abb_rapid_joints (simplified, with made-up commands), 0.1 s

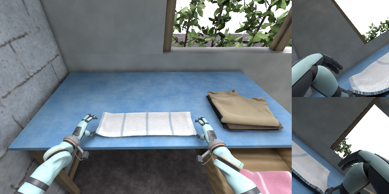R joints 11 25 -11 101 -9 -21 50, 571 -244 848, 72 14 -68, 69 0 73, 55, tips 13 5 105, 18 73 106, 3 73 105. L joints 15 31 -13 93 25 -8 24, 589 248 849, 69 -34 -64, -68 0 -73, 54, tips 13 -6 105, 18 -73 105, 3 -72 105. Torso joints 241. Base. Head 0 31. Camera 150 0 1378, 78 0 -63, 0 -100 0
T_ROB_R: MoveAbsJ [10.7,24.7,-11.1,101.4,-8.8,-21.4,49.8], v10, fine, tool0;
T_ROB_R: g_MoveTo 54.6;
T_ROB_R: Set_thumb [12.5,5.5,104.6];
T_ROB_R: Set_index [17.7,72.6,105.6];
T_ROB_R: Set_middle [3.3,72.8,105.0];
T_ROB_L: MoveAbsJ [14.9,31.4,-12.6,93.0,25.4,-8.0,24.2], v10, fine, tool0;
T_ROB_L: g_MoveTo 54.2;
T_ROB_L: Set_thumb [12.5,-5.9,104.7];
T_ROB_L: Set_index [17.8,-72.8,105.4];
T_ROB_L: Set_middle [3.1,-72.5,105.2];
Set_torso [240.9];
Set_base [0.0,0.0,0.0];
Set_head [0.1,31.5];

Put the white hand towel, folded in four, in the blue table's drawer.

T_ROB_R: MoveAbsJ [9.0,25.5,-10.8,103.2,-8.4,-21.3,49.9], v80, fine, tool0;
T_ROB_R: g_MoveTo 54.3;
T_ROB_R: Set_thumb [13.2,6.1,104.5];
T_ROB_R: Set_index [17.7,72.9,105.5];
T_ROB_R: Set_middle [3.3,73.0,105.0];
T_ROB_L: MoveAbsJ [13.3,32.9,-12.3,94.5,26.0,-7.6,24.6], v80, fine, tool0;
T_ROB_L: g_MoveTo 53.9;
T_ROB_L: Set_thumb [12.6,-6.0,104.7];
T_ROB_L: Set_index [17.7,-72.5,105.3];
T_ROB_L: Set_middle [3.1,-72.7,105.3];
Set_base [0.2,0.0,0.0];
